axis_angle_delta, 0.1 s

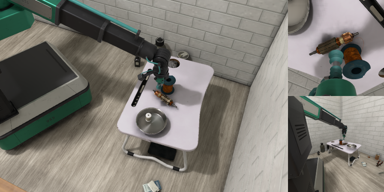R 457 -602 363, 0 3 -100, 11 99 3, 40. Camera -116 -1179 1311, 40 48 -78, 77 -64 0

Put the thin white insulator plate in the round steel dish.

position: 5.0 2.6 0.1; rotation: 0.20 -0.04 -0.98 5.2
